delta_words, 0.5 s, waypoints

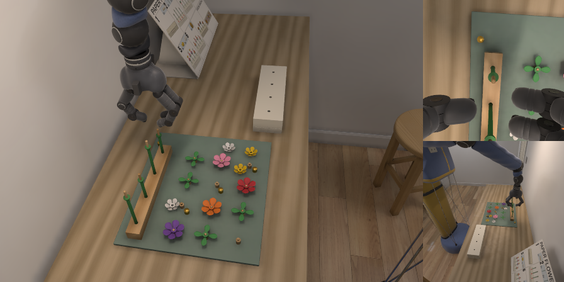R -192 643 722, 1 100 -1, 98 -2 -19, 32, tips 0 -28 159, 15 27 160, -15 26 160. Base. Camera 817, -4 71 70, 100 6 0

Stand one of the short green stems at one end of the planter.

R left 2 down 1 away 6 tipaway 0 close 1i500500501m500500500 B500500500
